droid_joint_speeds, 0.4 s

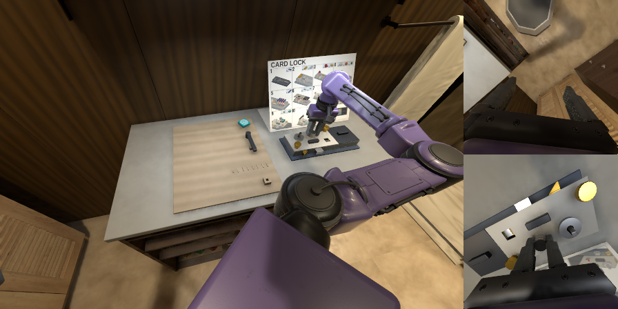R joints 89 132 93 96 -53 -112 56, 151 -701 63, 0 -1 -100, 82 57 0, 25. L joints 148 49 57 115 93 109 -160, 407 192 229, 0 0 -100, 0 100 0, 94. Torso joints 698. Base. Head -53 49. Camera 96 -59 550, 39 -52 -76, -80 -60 0

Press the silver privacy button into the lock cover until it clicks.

[-0.04, 0.00, 0.07, 0.00, 0.06, -0.04, 0.01, 1.00, 0.00, 0.00, 0.00, 0.00, 0.00, 0.00, 0.00, 0.00, -0.001, 0.000, 0.000, 0.000, 0.00, 0.00]
